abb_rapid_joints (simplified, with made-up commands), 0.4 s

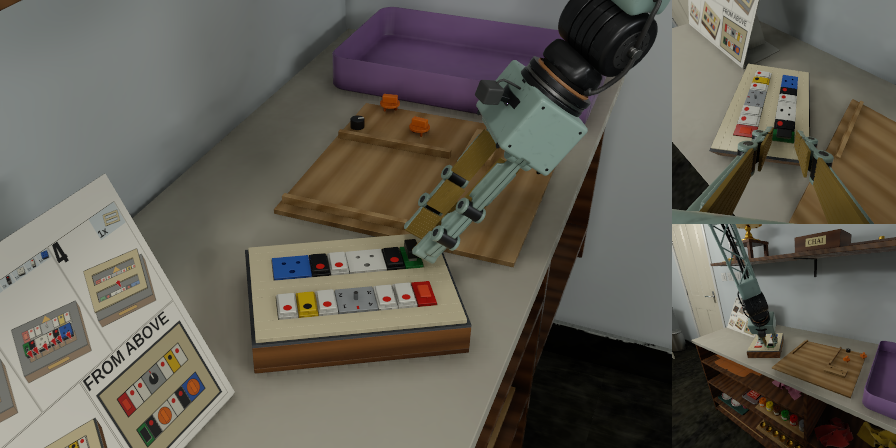R joints 8 49 113 117 25 -152, 905 7 91, 51 31 -80, 52 -85 0, 44. Torso joints 176. Base. Camera 614 936 758, 35 -75 -56, -91 -41 -1
MoveAbsJ [7.9,49.0,112.8,116.5,24.8,-152.2], v10, fine, tool0;
g_MoveTo 43.9;
Set_torso [175.5];
Set_base [0.0,0.0,0.0];

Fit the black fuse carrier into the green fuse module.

MoveAbsJ [6.9,48.1,111.0,112.1,23.3,-146.4], v80, fine, tool0;
Set_base [0.0,0.2,0.0];
